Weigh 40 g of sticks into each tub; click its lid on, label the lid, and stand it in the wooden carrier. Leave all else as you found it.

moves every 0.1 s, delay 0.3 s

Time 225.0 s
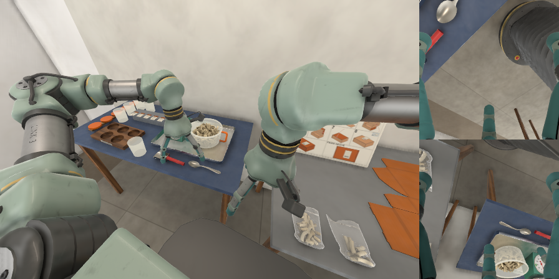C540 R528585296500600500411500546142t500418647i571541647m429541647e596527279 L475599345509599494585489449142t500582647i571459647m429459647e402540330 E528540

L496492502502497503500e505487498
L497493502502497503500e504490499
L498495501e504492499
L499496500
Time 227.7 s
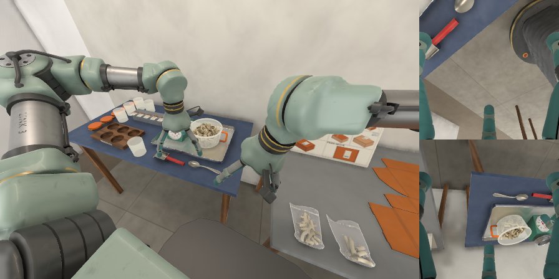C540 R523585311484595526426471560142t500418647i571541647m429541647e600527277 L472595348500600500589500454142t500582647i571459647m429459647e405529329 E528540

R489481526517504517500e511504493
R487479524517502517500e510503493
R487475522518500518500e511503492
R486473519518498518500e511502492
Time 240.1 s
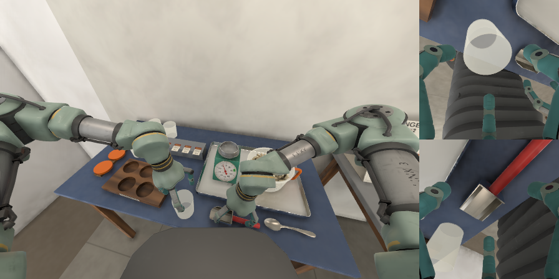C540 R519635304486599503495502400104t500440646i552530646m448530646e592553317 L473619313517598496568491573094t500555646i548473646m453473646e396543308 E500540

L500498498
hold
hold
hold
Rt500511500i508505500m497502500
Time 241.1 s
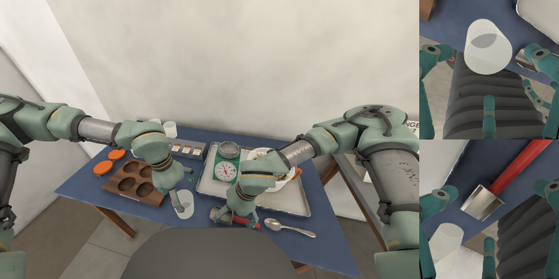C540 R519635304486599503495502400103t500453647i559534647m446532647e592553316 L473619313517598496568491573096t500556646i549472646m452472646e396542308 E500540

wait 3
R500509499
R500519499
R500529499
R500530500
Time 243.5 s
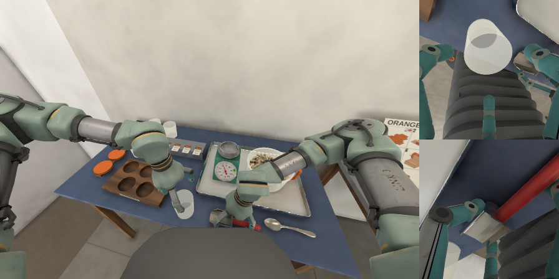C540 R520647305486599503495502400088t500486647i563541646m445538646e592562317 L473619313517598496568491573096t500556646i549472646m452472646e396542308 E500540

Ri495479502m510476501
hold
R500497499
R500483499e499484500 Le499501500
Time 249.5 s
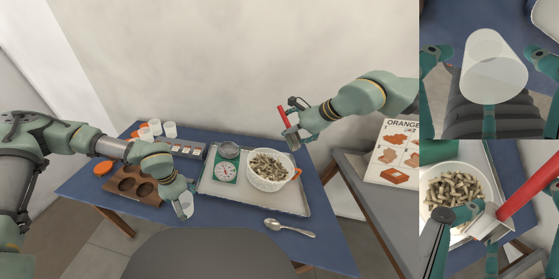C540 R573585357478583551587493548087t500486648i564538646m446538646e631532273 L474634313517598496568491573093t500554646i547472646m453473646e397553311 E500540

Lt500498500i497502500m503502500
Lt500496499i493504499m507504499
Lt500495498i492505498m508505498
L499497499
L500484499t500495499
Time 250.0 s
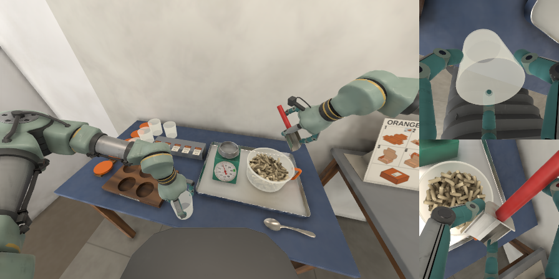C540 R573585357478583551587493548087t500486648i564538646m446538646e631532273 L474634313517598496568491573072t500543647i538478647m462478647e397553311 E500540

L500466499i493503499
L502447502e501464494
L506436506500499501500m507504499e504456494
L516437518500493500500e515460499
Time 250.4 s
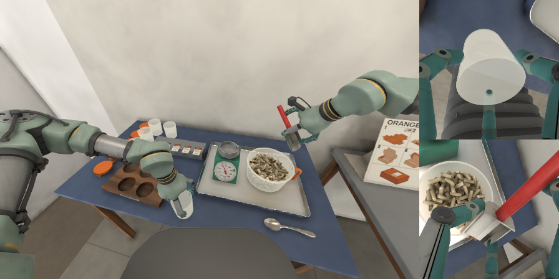C540 R573585357478583551587493548087t500486648i564538646m446538646e631532273 L474632313517598496568491573071t500544646i538479646m463479646e397553311 E500540

R499498498500499500500 L527444529500485500500e526469506
L537457541500479500500e536477513
L542467548500476500500e545483517
L545474551500475500500
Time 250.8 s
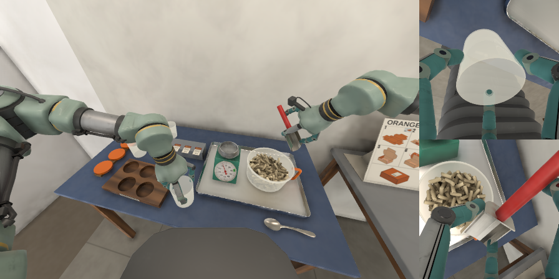C540 R573585357478583551587493548087t500486648i564538646m446538646e632532273 L477612316517599497565491576071t500544646i538478646m462479646e398539309 E500540

L546476551500475500500
L546476551501475500500
R499498499 L545475551501476500500
L545475551501476500500
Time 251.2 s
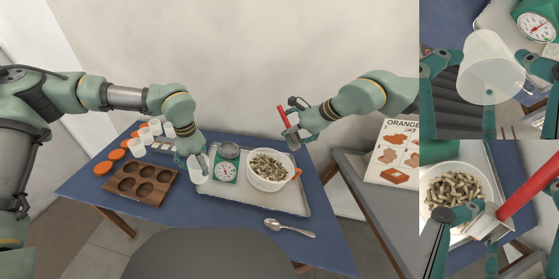C540 R573585357478583551587493549087t500486648i564538646m446538646e631532273 L491601333517599501541492591071t500544646i538478646m462479646e411532313 E500540

L545476552501475499500
L544480550501475499500
L541486546501476499500
L529501533501483500500
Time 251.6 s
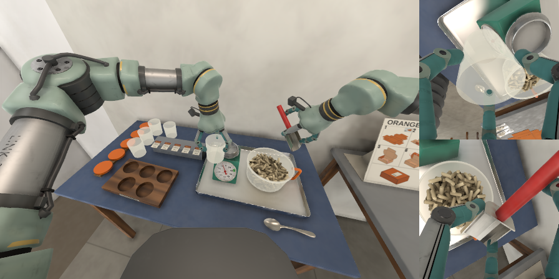C540 R573585357478583551587493549087t500486648i564538646m446538646e631532273 L507593351515599506514492599071t500544646i538478646m462479646e431529318 E500540

L516513520
L504516508
hold
hold
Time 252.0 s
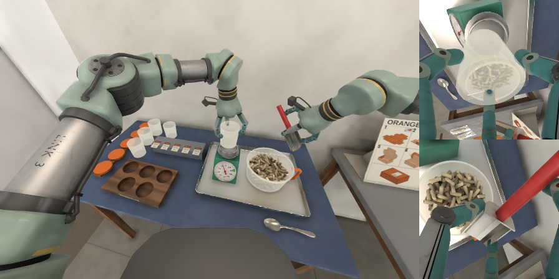C540 R573585357478583551587493549087t500486648i564538646m446538646e631532273 L520590365513599509489492599071t500544646i538478646m462479646e452530319 E500540

R499498498 L499499498
hold
hold
hold
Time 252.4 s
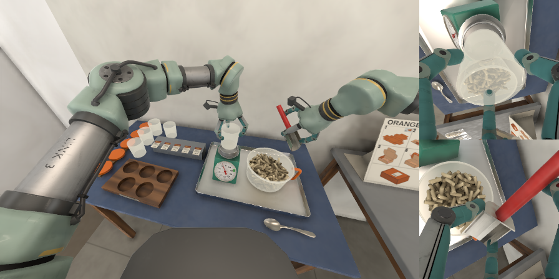C540 R573585357478583551587493549087t500486648i564538646m446538646e631532273 L520594367513599510488491599071t500544646i538478646m462479646e455533320 E500540

L498505499500500499500
L498511500500499498500
L498516500
L499516499
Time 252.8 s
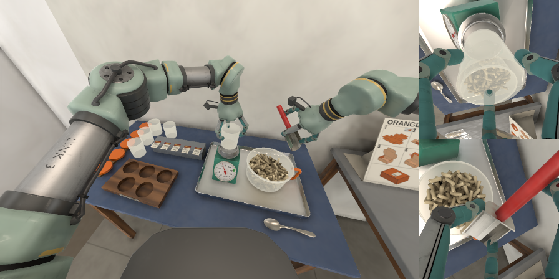C540 R573585357478583551587493549087t500486648i564538646m446538646e631532273 L521594367513599510488491599071t500544646i538478646m462479646e455533320 E500540

L499515498
L499514498
hold
L498504499
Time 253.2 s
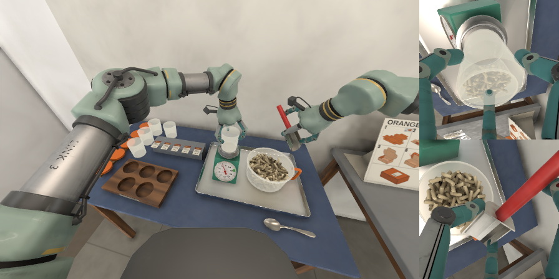C540 R573585357478583551587493549087t500486648i564538646m446538646e631532273 L521599367515598510487491599071t500544646i538478646m462479646e454536321 E500540

hold
hold
hold
hold
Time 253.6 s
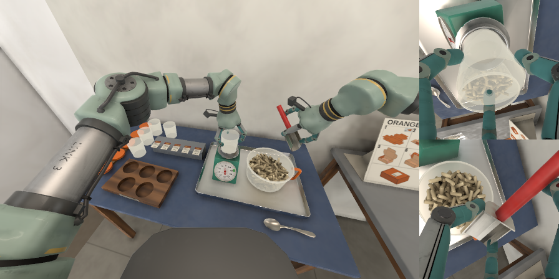C540 R573585357478583551587493549087t500486648i564538646m446538646e631532273 L521602367515598511487491599071t500544646i538478646m462479646e453538321 E500540

hold
hold
hold
L499498498
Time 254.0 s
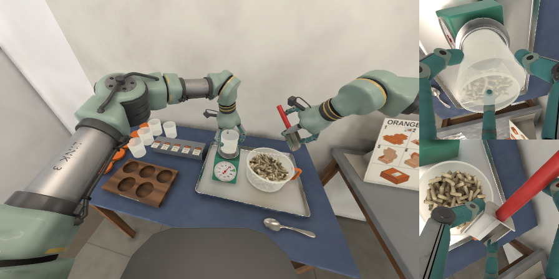C540 R573585357478583551587493549087t500486648i564538646m446538646e631532273 L520602367515598511487491599071t500544646i538478646m462479646e453538321 E500540

hold
hold
hold
hold
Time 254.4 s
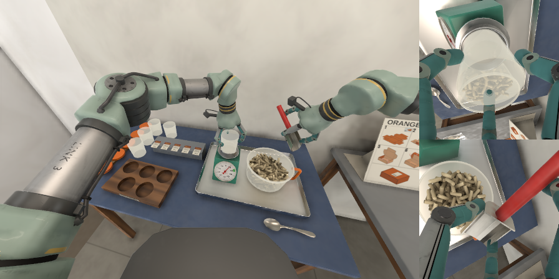C540 R573585357478583551587493549087t500486648i564538646m446538646e631532273 L521602367515598511487491599071t500544646i538478646m462479646e453538321 E500540

hold
hold
hold
hold
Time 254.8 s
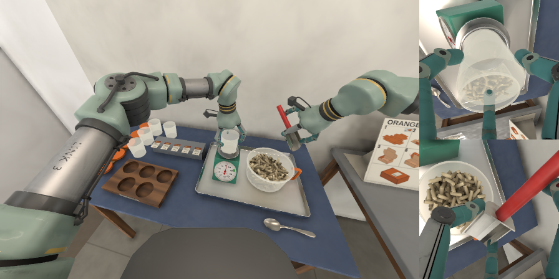C540 R573585357478583551587493549087t500486648i564538646m446538646e631532273 L521602367515598510487491599071t500544646i538478646m462479646e453538321 E500540

hold
hold
Lt500496500i494504499m506504499
Lt500498500i498502500m503502500
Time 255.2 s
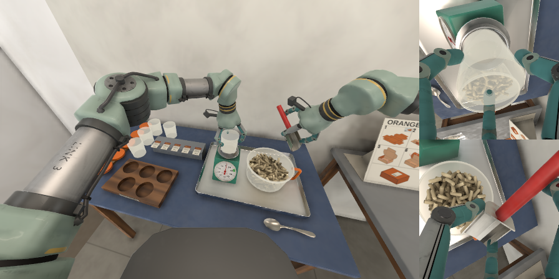C540 R573585357478583551587493549087t500486648i564538646m446538646e631532273 L521602367515598511487491599071t500544646i538478646m462479646e453538321 E500540

Lt500501500i501500500m499500500
Lt500502500i502499500m498499500
Lt500503500i503498500m497498500
Lt500504500i503497500m497498500
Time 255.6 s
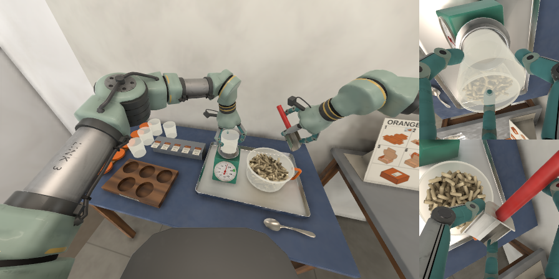C540 R573585357478583551587493549087t500486648i564538646m446538646e631532273 L521602367515598510487491599072t500544646i538479647m462479647e453538321 E500540

Lt500510500i509494500m491495500
Lm492495500
Lt500507500
hold
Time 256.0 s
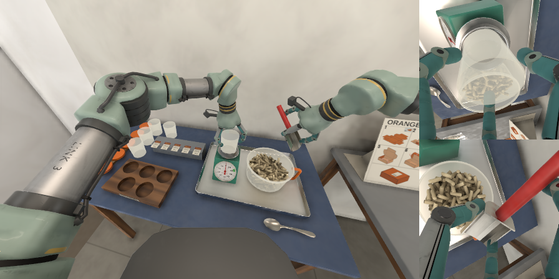C540 R573585357478583551587493549087t500486648i564538646m446538646e631532273 L521602367515598511487491599079t500548646i541476647m459477647e453538321 E500540

hold
Lm499499500
hold
L499485498
R498499499 L498468498
R489508508503500501500 L488450496
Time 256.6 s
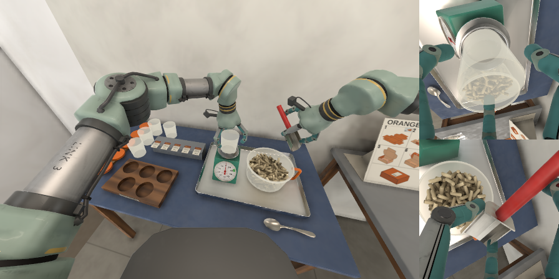C540 R573585357478583551587493549087t500486648i564538646m446538646e631532273 L521602367515598511487491599096t500556647i548472647m452472647e453538321 E500540

R477520520508501502500 L475444493
R466531531511501504500 L454453489
R460535535513501504500 L438469485
R459536536513500505500 L426485483
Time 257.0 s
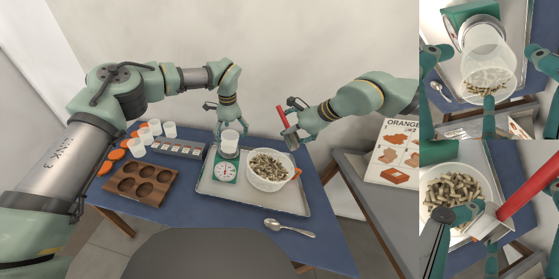C540 R572587359477582552587493549087t500486648i564538646m446538646e631533273 L519592367514598511487491599096t500556647i548472647m451472647e453533320 E500540

R459537534513500505500 L422493481
R472539521510500504500 L422496481
R488543503 L423496481
R501545488 L423497480
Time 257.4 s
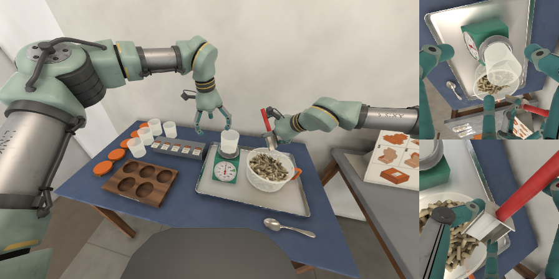C540 R559599371474573563588490547087t500486648i564538646m446538646e625538285 L499582362515598511487491599096t500556647i548472647m451472647e435524316 E500540

R506545481 L424496480
R507539480503500501500 L430497482
R507532480505500502500 L439498485
R506526483503500501500e508521491 L459498490
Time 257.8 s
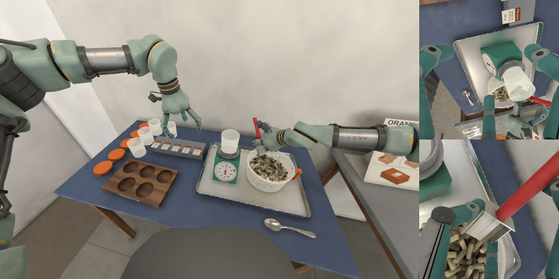C540 R555613373473568568588489546087t500486648i564538646m446538646e624549291 L473581356515598511487491599096t500556647i548472647m451472647e410523309 E500540

R505525486498500500500 L479499494
R505523488494500498500
R506523486492500498500
R507518484490500497500
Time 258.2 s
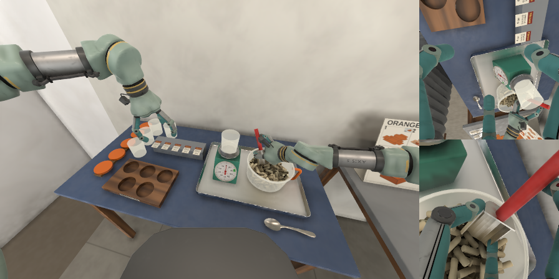C540 R557624368472565571588489546087t500486648i564537646m446538646e628560288 L454581352515598511487491599096t500556647i548472647m451472647e393525299 E500540

R507512483487500495500
R507508483486501495500
R506504483486501495500
R507502482487501495500e496486504
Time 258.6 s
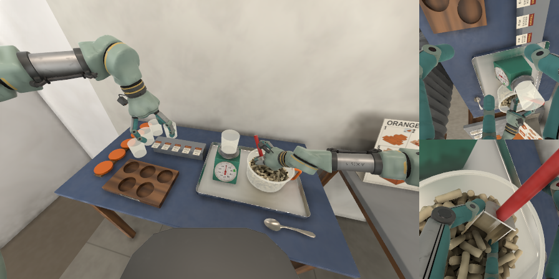C540 R559631363473571565588490547087t500486648i564537646m447538646e628560288 L453581352515598510487491599096t500556647i548472647m451472647e392525298 E500540

R507500480487501495500e498488502 L500498498
R508497480487501496500e498490501
R507494482488501496500
R505490486489501496500
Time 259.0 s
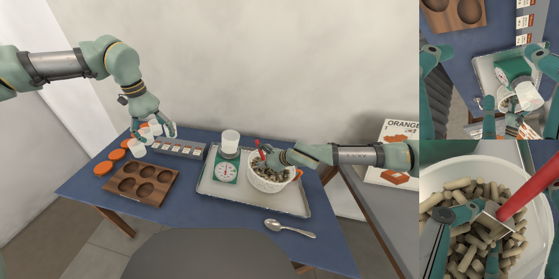C540 R561632358478581554587491549085t500485648i562535646m448539646e626555289 L453581351515598510487491599096t500556647i548472647m451472647e392525298 E500540

R503488490488500495500
R501486494487500495500
R500485497485500494500
R499484502483500493500
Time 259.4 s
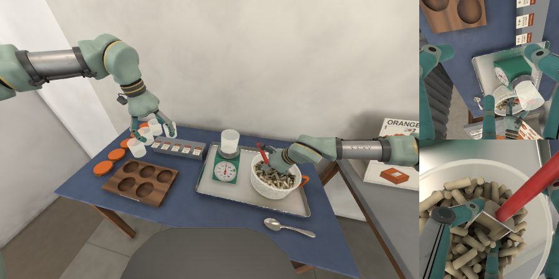C540 R563631353482588544587494549084t500485648i562534646m447539646e626551289 L453580351515598511487491599096t500556647i548472647m451472647e392525298 E500540

R497483506480500492500
R495483510478500491500
R493482513475500490500
R492482517474500489500
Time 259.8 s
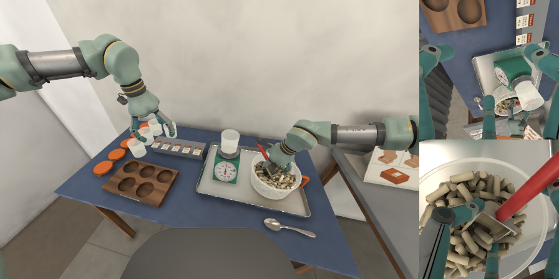C540 R564627352489596527587496550084t500485648i562534646m447539646e621544293 L453580352515598510487491599096t500556647i548472647m451472647e392525298 E500540

R491482520474501490500
R495478517478513493500e450502531
R503473511485529497500e472503517
R512471505490543499500
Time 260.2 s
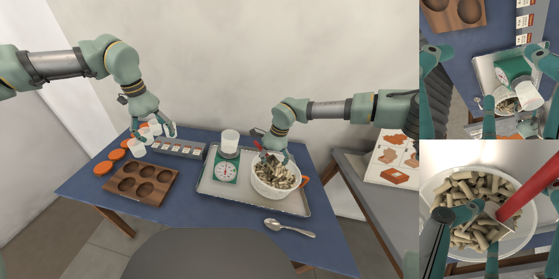C540 R562621356500600498587501550084t500485648i562534646m447539646e606537304 L453580352515598510487491599096t500556647i548472647m451472647e392525298 E500540

R518472502493549499500
R520477501495550500500
R519482500497550500500
R519488498499549500500
